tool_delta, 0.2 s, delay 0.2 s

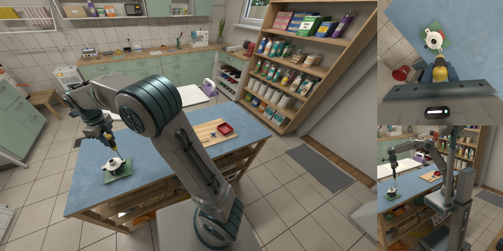R -365 454 368, 1 100 -1, 11 1 99, 31. Base. Head -18 44. Camera 707, 0 70 72, 100 0 0

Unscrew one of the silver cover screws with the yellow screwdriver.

R500500504500500500490 B500500500
